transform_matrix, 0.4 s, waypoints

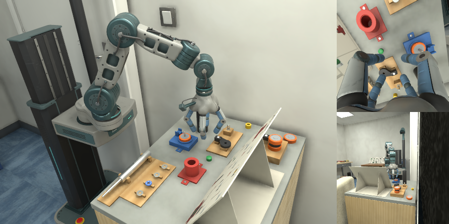R 551 87 112, -1 0 -100, -27 96 1, 65, tips 0 -42 157, 42 0 157, 0 42 157, -42 0 157. Base. Camera 916 -740 744, -46 72 -52, 87 49 -9
matrix: -0.962 -0.273 -0.009 0.551 -0.273 0.962 0.003 0.087 0.008 0.005 -1.000 0.112; gripper: 0.065; thumb: 0.000 -0.042 0.157; index: 0.042 0.000 0.157; middle: 0.000 0.042 0.157; ring: -0.042 0.000 0.157
base: 0.000 0.000 0.000

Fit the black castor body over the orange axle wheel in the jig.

matrix: -0.988 -0.152 0.000 0.616 -0.152 0.988 0.003 0.125 0.000 0.003 -1.000 0.078; gripper: 0.066; index: 0.043 0.000 0.157; middle: 0.000 0.043 0.157
